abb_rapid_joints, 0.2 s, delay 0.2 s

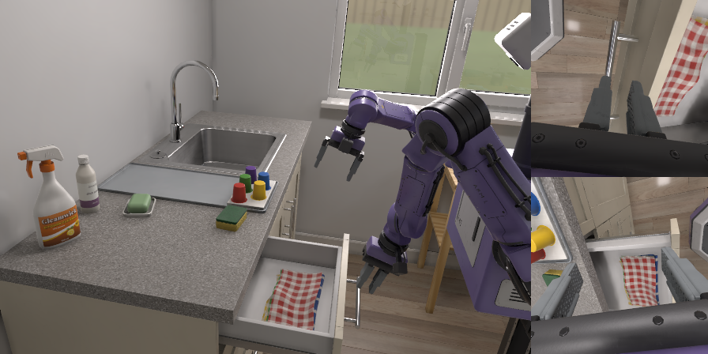R joints 91 77 110 126 49 118 100, 446 -295 1061, 30 -1 -95, -95 2 -30, 94. L joints 144 -10 51 130 -73 -41 44, 325 -5 880, 31 0 -95, 95 0 31, 22. Torso joints 731. Base. Camera 419 902 1555, 18 -90 -41, -98 -21 4
T_ROB_R: MoveAbsJ [90.9,77.2,110.2,126.3,49.4,118.1,99.9], vmax, fine, tool0;
T_ROB_R: g_MoveTo 94.0;
T_ROB_L: MoveAbsJ [143.7,-9.7,51.0,129.8,-73.2,-40.8,43.9], vmax, fine, tool0;
T_ROB_L: g_MoveTo 22.1;
Set_torso [731.1];
Set_base [0.0,0.0,0.0];

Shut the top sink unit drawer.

T_ROB_L: MoveAbsJ [131.8,-14.3,47.3,123.8,-83.5,-43.0,51.8], vmax, fine, tool0;
Set_base [0.1,0.0,0.0];
